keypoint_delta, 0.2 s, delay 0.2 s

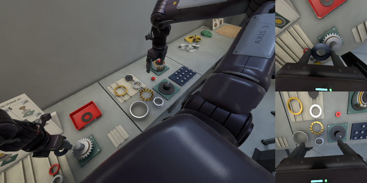R 108 392 501, 0 100 0, 75 0 66, 110. L -347 519 79, 0 100 0, 100 0 7, 64. Base. Camera 674, 0 79 61, 100 0 0

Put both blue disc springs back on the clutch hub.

R501501500499499500499499500 L553504513491499499510500500 B500500500
